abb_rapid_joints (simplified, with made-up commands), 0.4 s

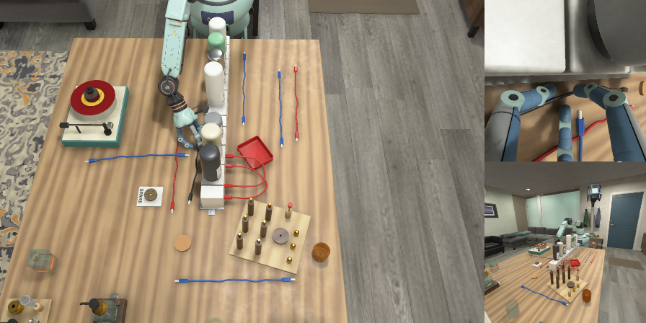R joints 15 64 70 -103 -32 125, 709 -67 24, 55 37 -75, 80 -50 34, 28, tips 0 -22 146, 19 11 147, -19 11 147. Torso joints 285. Base. Camera 1625 114 1469, -50 0 -87, 0 100 0
MoveAbsJ [14.7,64.2,69.6,-103.1,-32.3,125.3], v10, fine, tool0;
g_MoveTo 28.1;
Set_thumb [0.0,-22.3,146.5];
Set_index [18.9,10.6,146.8];
Set_middle [-19.3,10.8,146.8];
Set_torso [285.2];
Set_base [0.0,0.0,0.0];

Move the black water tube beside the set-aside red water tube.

MoveAbsJ [14.7,64.5,69.5,-102.8,-32.3,124.9], v10, fine, tool0;
g_MoveTo 28.3;
Set_thumb [0.0,-22.4,146.4];
Set_index [19.3,10.7,147.0];
Set_middle [-19.2,10.6,146.9];
